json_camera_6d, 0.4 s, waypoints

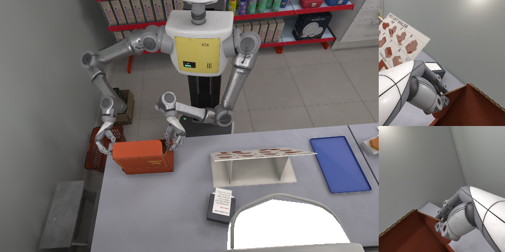R -368 124 999, 51 86 8, -83 51 -24, 0, tips 17 43 133, 25 58 135, 7 56 134, -11 56 129. L -92 104 987, -36 93 10, -87 -38 31, 0, tips 17 -42 134, 26 -57 135, 6 -56 135, -11 -54 129. Base. Camera 1886, -7 -52 -85
{"right": {"position": [-0.368, 0.124, 0.999], "rotation": [0.244, -0.059, -0.968, -0.825, 0.511, -0.239], "gripper": 0.000, "thumb": [0.017, 0.043, 0.133], "index": [0.025, 0.058, 0.135], "middle": [0.007, 0.056, 0.134], "ring": [-0.011, 0.056, 0.129]}, "left": {"position": [-0.092, 0.104, 0.987], "rotation": [-0.327, -0.023, -0.945, -0.872, -0.379, 0.310], "gripper": 0.000, "thumb": [0.017, -0.042, 0.134], "index": [0.026, -0.057, 0.135], "middle": [0.006, -0.056, 0.135], "ring": [-0.011, -0.054, 0.129]}, "base": [0.000, 0.000, 0.000]}

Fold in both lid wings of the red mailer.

{"right": {"position": [-0.333, 0.119, 0.999], "rotation": [0.235, -0.057, -0.970, -0.833, 0.502, -0.232], "gripper": 0.000, "thumb": [0.015, 0.067, 0.123], "index": [0.022, 0.045, 0.130], "middle": [0.006, 0.050, 0.131], "ring": [-0.011, 0.057, 0.130]}, "left": {"position": [-0.127, 0.104, 0.991], "rotation": [-0.326, -0.014, -0.945, -0.875, -0.373, 0.307], "gripper": 0.000, "thumb": [0.020, -0.068, 0.122], "index": [0.022, -0.041, 0.129], "middle": [0.006, -0.049, 0.132], "ring": [-0.011, -0.055, 0.130]}, "base": [0.000, 0.000, 0.000]}
